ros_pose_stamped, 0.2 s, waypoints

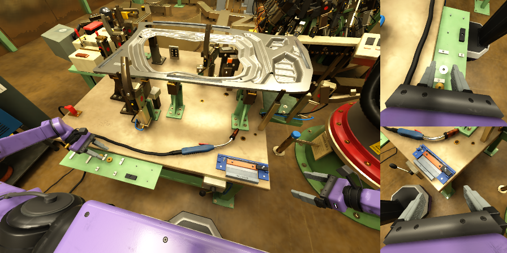R 376 -356 135, 37 53 -76, 82 -57 0, 94. L 337 515 57, 1 -62 -78, -100 -1 0, 39. Base. Head 14 53. Camera 122 18 706, 58 15 -80, 24 -97 0
right_pose: {position: {x: 0.3763, y: -0.3557, z: 0.1353}, orientation: {x: -0.833, y: -0.433, z: -0.305, w: 0.158}}
right_gripper: {position: 0.0940}
left_pose: {position: {x: 0.3375, y: 0.5148, z: 0.0569}, orientation: {x: 0.669, y: -0.666, z: 0.236, w: 0.231}}
left_gripper: {position: 0.0386}
base: {forward: 0.0000, left: 0.0000, turn_left: 0.000}
head: {pan: 0.243, tilt: 0.924}

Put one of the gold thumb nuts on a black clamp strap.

right_pose: {position: {x: 0.3760, y: -0.3558, z: 0.1350}, orientation: {x: -0.833, y: -0.433, z: -0.305, w: 0.158}}
left_pose: {position: {x: 0.3310, y: 0.5505, z: 0.0547}, orientation: {x: 0.670, y: -0.667, z: 0.229, w: 0.231}}
base: {forward: 0.0000, left: 0.0001, turn_left: -0.001}
head: {pan: 0.240, tilt: 0.922}
